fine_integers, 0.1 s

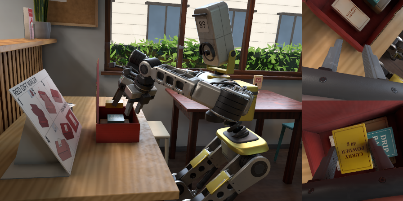R 517 28 141, 44 -1 -90, -4 -100 0, 54. L 456 166 139, 22 -44 -87, -88 -47 2, 37. Base. Camera 565 1104 424, -18 -95 -25, -98 17 5
51678,2802,14086,30537,-570,7123,5412,45557,16592,13889,24015,-14258,6146,3674,0,0,0

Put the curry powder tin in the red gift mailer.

51606,6723,10986,30600,-171,7137,4416,45557,16584,13888,24006,-14255,6150,3674,14,6,2
